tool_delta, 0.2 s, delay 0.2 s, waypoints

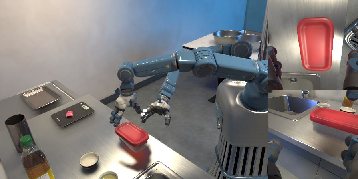R 38 689 951, -39 26 -88, -91 0 41, 105, tips 0 -64 116, 15 63 117, -15 63 117. L -93 600 879, -10 99 -1, 77 9 63, 115, tips 0 72 116, 15 -71 117, -15 -71 117. Camera 751, -5 47 88, 100 10 0

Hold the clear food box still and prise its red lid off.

R497500501500500500501t500500500i500500500m500500500 L483502539500500500500
